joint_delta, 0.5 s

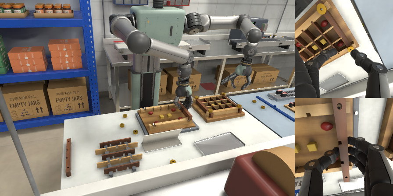R joints 90 3 -109 106 -66 -6 102, 378 75 83, 0 10 -99, 0 99 10, 12, tips 0 -16 144, 23 14 146, 0 14 146, -23 14 147. L joints 133 85 -138 120 -83 0 -5, 378 455 171, 0 0 -100, 62 78 0, 28, tips 0 24 145, 23 -101 131, 0 -22 147, -23 -103 129. Torso joints 783. Base. Camera 1252 -458 713, -81 29 -50, 31 95 4

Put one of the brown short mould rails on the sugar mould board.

R486498490489508488490488t500520490i500490496m500490496r500489496 L500500500500500500500499t500500500i500497497m500501500r500499500 B500500500
